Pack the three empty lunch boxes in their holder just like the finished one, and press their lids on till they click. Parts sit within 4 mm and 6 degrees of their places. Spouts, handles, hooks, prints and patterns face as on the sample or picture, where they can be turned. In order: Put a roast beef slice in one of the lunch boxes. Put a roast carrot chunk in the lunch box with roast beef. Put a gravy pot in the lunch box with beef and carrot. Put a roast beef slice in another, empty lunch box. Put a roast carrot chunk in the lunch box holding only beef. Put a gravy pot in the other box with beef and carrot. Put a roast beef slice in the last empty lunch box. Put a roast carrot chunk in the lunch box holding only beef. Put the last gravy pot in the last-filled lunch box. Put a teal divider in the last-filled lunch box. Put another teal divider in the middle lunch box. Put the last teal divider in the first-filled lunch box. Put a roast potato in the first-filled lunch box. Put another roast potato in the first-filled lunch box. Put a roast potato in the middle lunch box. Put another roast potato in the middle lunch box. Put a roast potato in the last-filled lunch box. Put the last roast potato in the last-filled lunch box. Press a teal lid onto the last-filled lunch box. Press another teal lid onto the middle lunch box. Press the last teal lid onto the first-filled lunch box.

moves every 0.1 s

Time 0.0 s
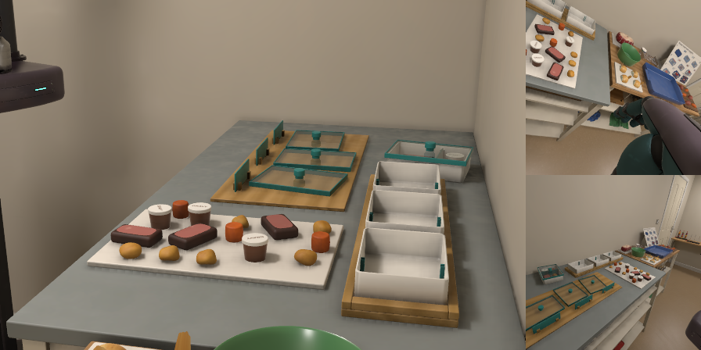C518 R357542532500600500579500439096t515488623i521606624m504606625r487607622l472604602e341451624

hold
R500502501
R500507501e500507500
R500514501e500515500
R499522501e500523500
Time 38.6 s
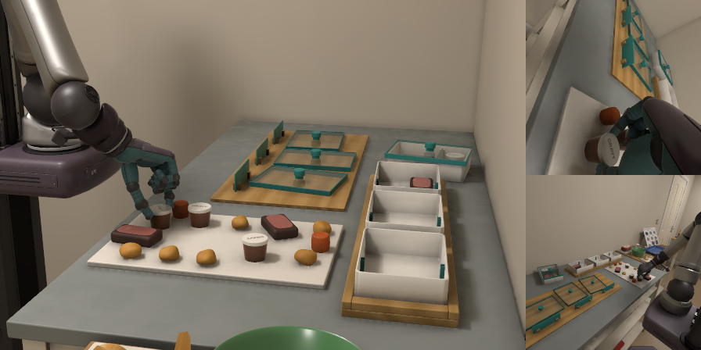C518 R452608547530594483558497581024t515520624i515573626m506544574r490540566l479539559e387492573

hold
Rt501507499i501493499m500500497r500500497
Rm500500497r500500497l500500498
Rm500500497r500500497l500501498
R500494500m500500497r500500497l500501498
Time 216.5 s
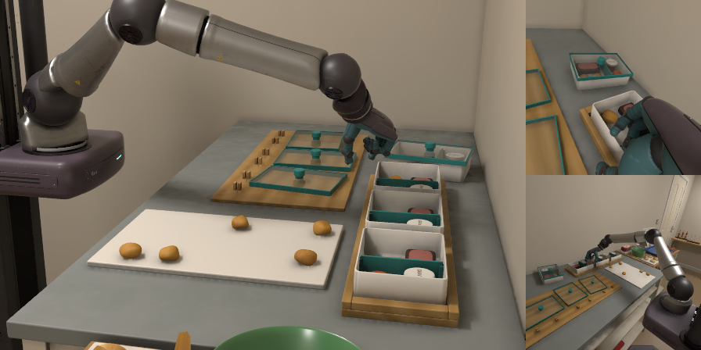C518 R544595582486592536589496545023t516520624i515574625m506543574r490541566l478539559e445526556

R442500463490498499500e453471484
R442500463490498499500
R443500463491497499500
R443500463491497499500
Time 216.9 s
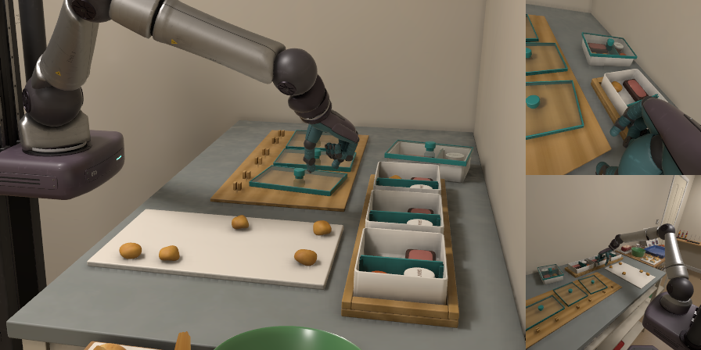C518 R527596571487596526588499547023t516520624i515574625m506543574r490541566l478539559e429516552

R443500463491497499500
R442500463490498499500
R442500463490498499500
R443501464490498499500
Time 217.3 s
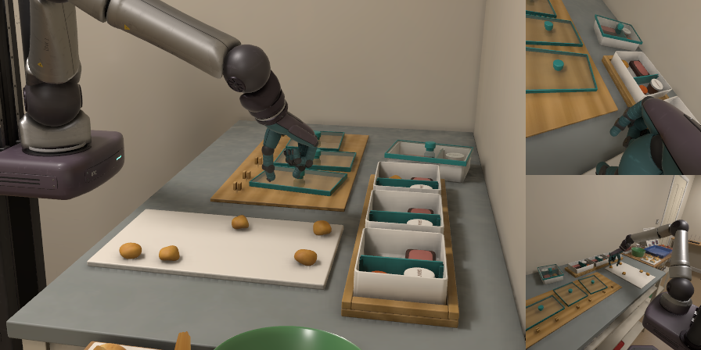C518 R505596556488598513587504550023t516520624i515574625m506543574r490541566l478539559e413508551

R446503465491497499500
R453510470493497499500
R463516476494498500500
R476520485496499500500
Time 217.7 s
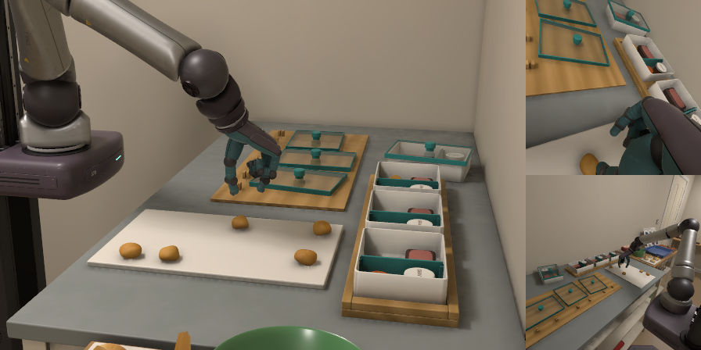C518 R490600546489599505585507551023t516520624i515574625m506543574r490541566l478539559e402504552

R487519493
R494513498
hold
hold
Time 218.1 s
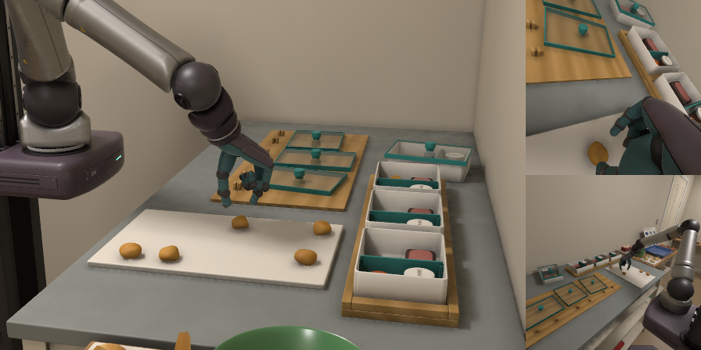C518 R488604545489599503585508551023t516520624i515574625m506543574r490541566l478539559e401506551

hold
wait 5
R500506501500501500500
R500513501
R499519501499501500500
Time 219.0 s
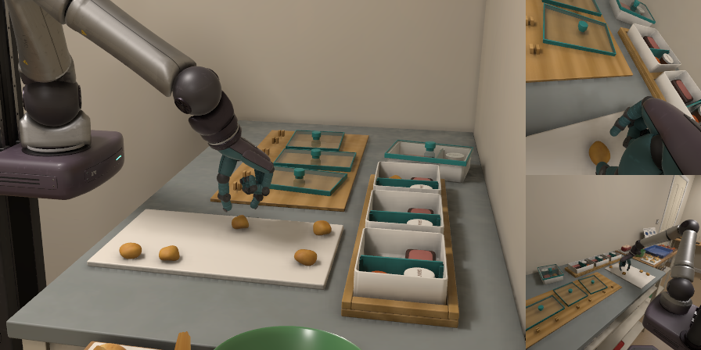C518 R488607545488599503586508551023t516520624i515574625m506543574r490541566l478539559e401506550

R499520501499501500500t500504501i500495500
R499518500
R499514500i500495500
R499508500500500500500t500505500i500495500
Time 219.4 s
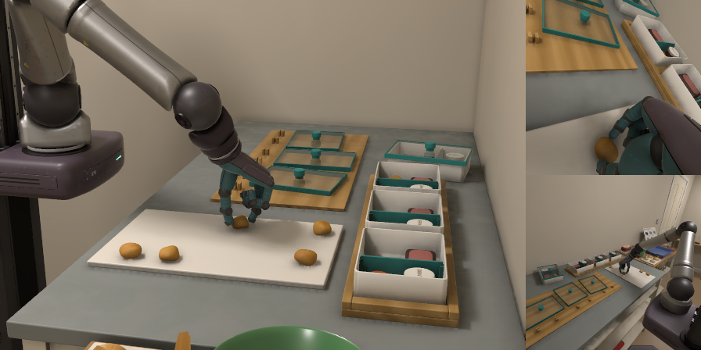C518 R488613545488599503586509550017t516524625i515569625m506543574r490541566l478539559e403509548

R499504501t500502500i500498500
Rt500506499i501495499m500500498r500500498l501500499
Rm500500497r500500497l501500497
Rt500507499i500494499m500500497
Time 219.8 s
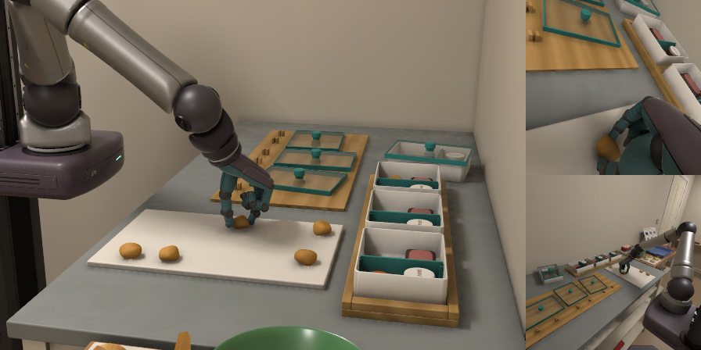C518 R488613545488599503586509550015t516526625i516567625m506543572r490541563l479539557e403509547

Ri500495499m500500497r500500497
Rm500500497r500500497l500501498
Rm500500497r500501498
R500494501
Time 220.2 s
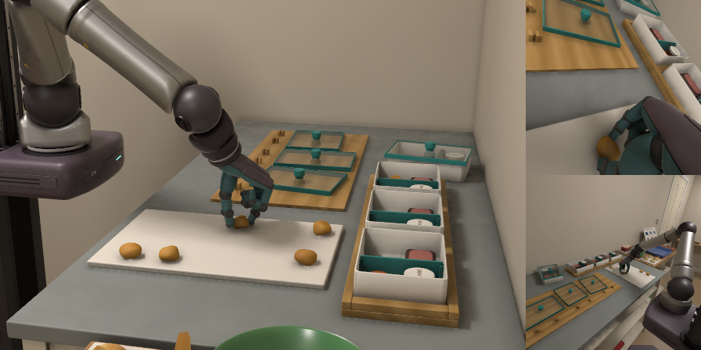C518 R488613545488599503586509550014t515526625i515567625m507543568r490541561l478540555e403509547

R500484502
R505476505
R513473509i500494499m500501499r500500499l500500499
R527477517500499500500
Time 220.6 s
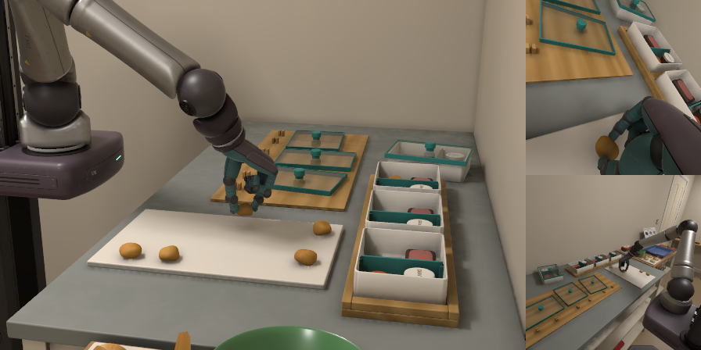C518 R491606546488599503586509550012t515527625i515566625m507544567r490541560l478540554e403507550

R541482525
R551486532
R556488535500499500500
R558489537500498500500
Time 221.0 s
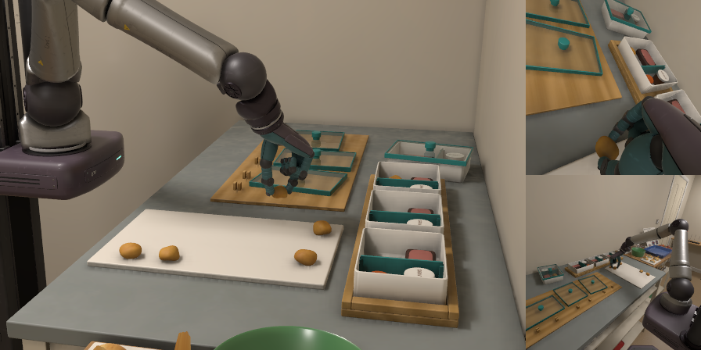C518 R508601556488599503585509551013t515527625i515566625m507544567r490541560l478540554e414507553

R559489538
R560489538500498499500
R560490538
R560491537500498499500
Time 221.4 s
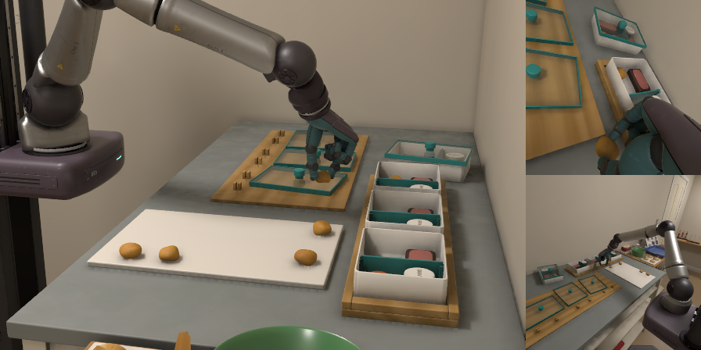C518 R529598569488599503584509553013t515527625i515566625m507544567r490541560l478540554e430511557

R559493537
R560495537
R560497538500499499500
R556498536
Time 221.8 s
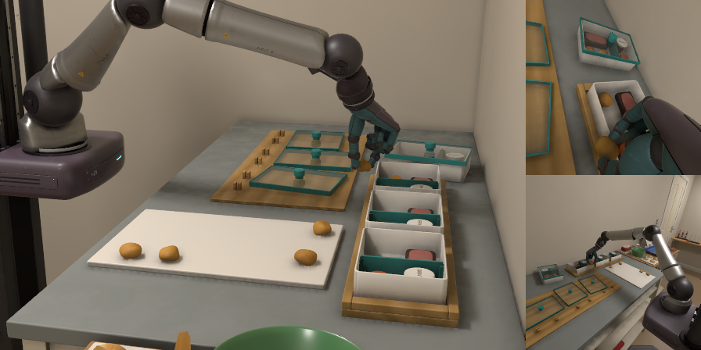C518 R547597579488599503583509555013t515527625i515566625m507544567r490541560l478540554e447520564

R550499533500498499500
R540503526
R529511518
R517519511
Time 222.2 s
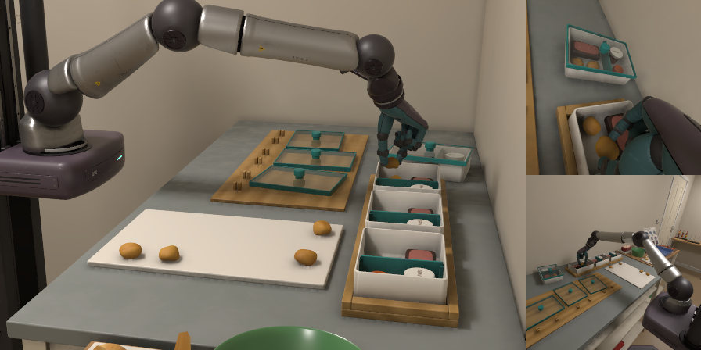C518 R563599589488599503582508556013t515527625i515566625m507544567r490541560l478540554e460531573

R508526505
R502527501
R500525500
R499518500
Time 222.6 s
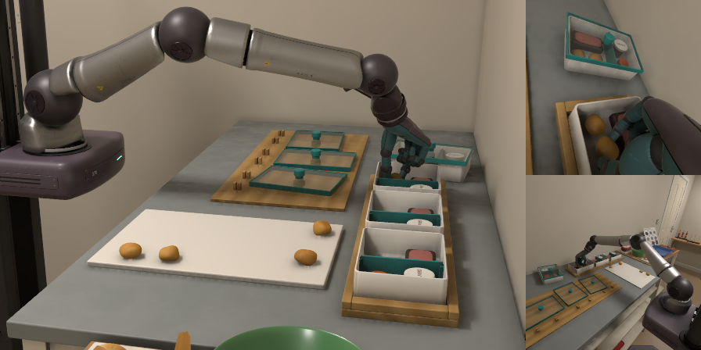C518 R564608590488599503582508556013t515527625i515566625m507544567r490541560l478540554e463536573

hold
hold
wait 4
R498499499
hold
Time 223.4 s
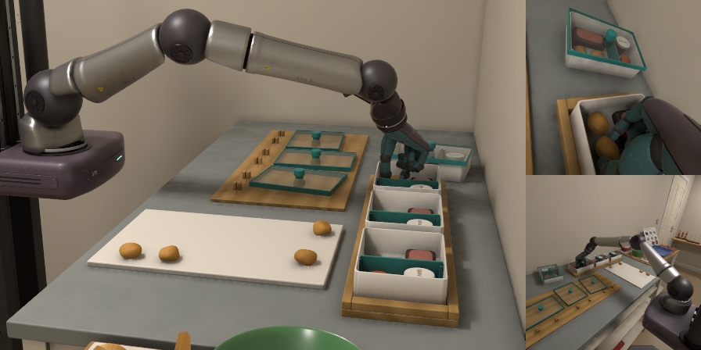C518 R564609590489599503582508556013t515527625i515566625m507544567r490541560l478540554e463537573

hold
hold
R499503499
R500506498499500501500t500504499i501496499
R499506498t500501500i500499500
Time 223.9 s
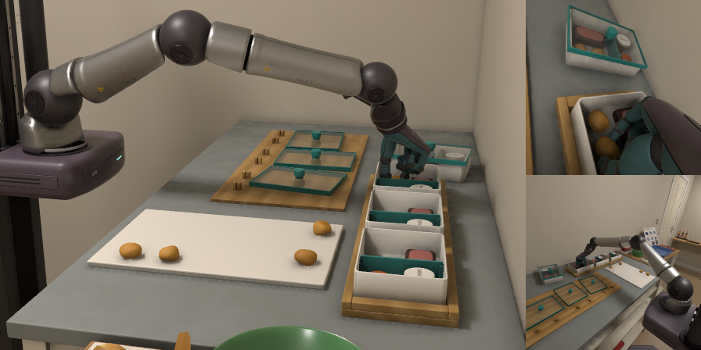C518 R564611590488599502582509556013t515527625i515566625m507544567r490541560l478540554e463537573

Rt500499500i500501500
Rt500497500i500503500
Rt500496500i500504500
hold
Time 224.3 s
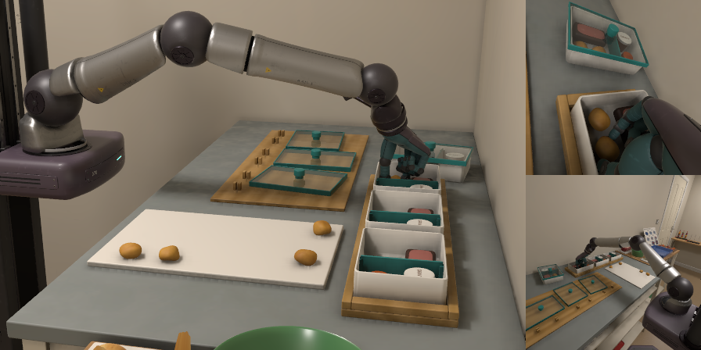C518 R564611589488599502582509556019t515523625i515570626m507544567r490541560l478540554e463538573

Rm500500502r500500502l500500502
Rt500500499m500499505l501499503
Rm500499505l501498503
Rt500501500r500500502l501499503
R499498500m500500502r500500502
